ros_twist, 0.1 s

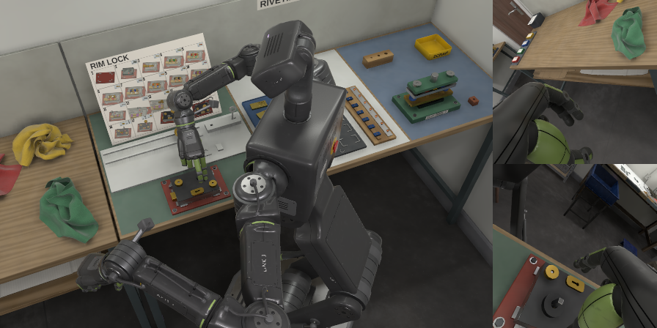R 347 -42 915, -3 2 -100, -64 77 3, 96, tips 15 -12 123, 23 103 125, 6 105 126, -10 40 66, -21 39 59. L 300 484 1101, 0 -1 -100, -100 0 0, 36, tips 15 -21 125, 24 -72 126, 6 -72 126, -10 -40 66, -22 -39 60. Base. Camera -233 861 2169, 27 -59 -76, -92 -39 -2

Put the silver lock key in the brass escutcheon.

right_twist: {linear: {x: 0.003, y: -0.031, z: 0.050}, angular: {x: 0.00, y: 0.00, z: 0.00}}
right_gripper: {position: 0.084}
right_thumb: {thumb_x: 0.000, thumb_y: 0.066, thumb_z: -0.001}
right_index: {index_x: 0.004, index_y: -0.067, index_z: -0.001}
right_middle: {middle_x: -0.008, middle_y: -0.016, middle_z: -0.002}
right_ring: {ring_x: 0.000, ring_y: 0.000, ring_z: 0.000}
right_little: {little_x: 0.000, little_y: 0.000, little_z: 0.000}
left_twist: {linear: {x: 0.000, y: 0.000, z: 0.000}, angular: {x: 0.00, y: 0.00, z: 0.00}}
left_gripper: {position: 0.036}
left_thumb: {thumb_x: 0.000, thumb_y: 0.000, thumb_z: 0.000}
left_index: {index_x: 0.000, index_y: 0.000, index_z: 0.000}
left_middle: {middle_x: 0.000, middle_y: 0.000, middle_z: 0.000}
left_ring: {ring_x: 0.000, ring_y: 0.000, ring_z: 0.000}
left_little: {little_x: 0.000, little_y: 0.000, little_z: 0.000}
cmd_vel: {linear: {x: 0.000, y: 0.000}, angular: {z: 0.00}}
